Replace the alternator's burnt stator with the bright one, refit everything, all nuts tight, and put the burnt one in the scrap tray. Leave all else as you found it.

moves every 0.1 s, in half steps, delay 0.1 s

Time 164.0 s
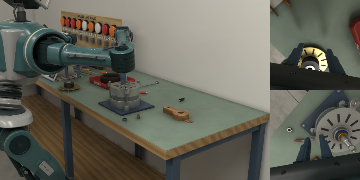C517 R487608629501600499480501598022e490565556 L410631736500600499599499487056e339567755

R476500514498396501500e508500521
R477500516498396501500e508498521
R479500517500396500500e507498519
R479500517500396500500e507500519
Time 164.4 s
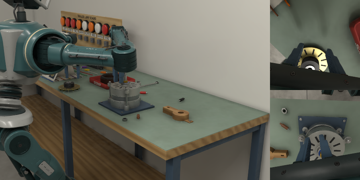C517 R482608633501600499416501555022e492565560 L410631736500600499599500487056e339567755

R479500517500396500500e506502526
R480500519498396501500e508502525
R482502522498396501500
R485500523500396500500
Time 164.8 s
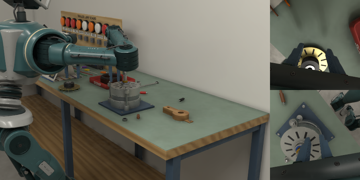C517 R478608637501600499402501479022e494565565 L410631736500600499599499487056e339567755

R487500522500396500500
R488500524500396500500
R490500525498394501500e506498530
R490500525498394501500
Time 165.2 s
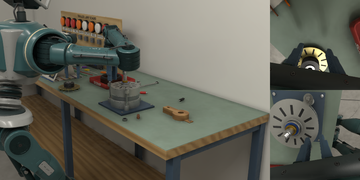C517 R475608642501600499446500416022e495567572 L410631736500600499599500487056e339567755

R491500527500396500500
R493500526500396500500
R493500526500394500500
R493500526501396502500
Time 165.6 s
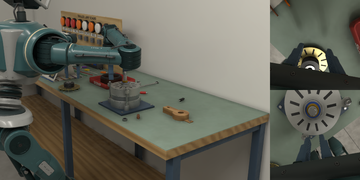C517 R473608648501600499522499403022e496567579 L410631736500600499599500487056e339567755

R493502526500396500500e503498523
R495508525500398500500e501496524
R496516520500410500500e500506518
R496526511500428500500
